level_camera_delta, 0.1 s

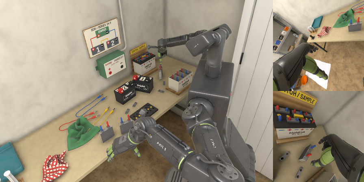R 117 859 1496, 1 100 0, 9 0 100, 50, tips 14 2 125, 15 91 126, 6 43 74, -10 40 66, -21 40 59. L -126 735 510, 1 100 -1, 99 -1 -12, 96, tips 15 12 123, 21 -106 124, 4 -106 125, -13 -107 122, -28 -104 102. Base. Camera 1040, -6 61 79, 99 10 0

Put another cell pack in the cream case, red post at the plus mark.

R494502515501508499499t500500500i500500500m500500500r500500500l500500500 L500500500 B500500500
